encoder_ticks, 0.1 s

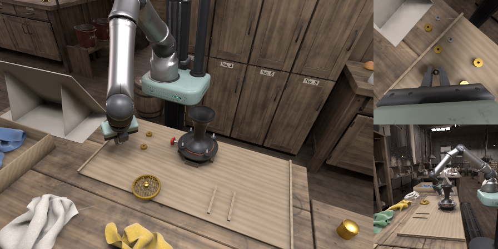R joints -2 44 15 94 -26 67 -19, 526 51 47, -27 -32 -91, -76 65 0, 16. Torso joints 538. Camera 1011 462 610, -74 -24 -62, -36 93 6
2025,2553,2218,3115,1747,2809,1834,16,538

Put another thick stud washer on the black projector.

1980,2579,2229,3028,1766,2877,1851,0,538
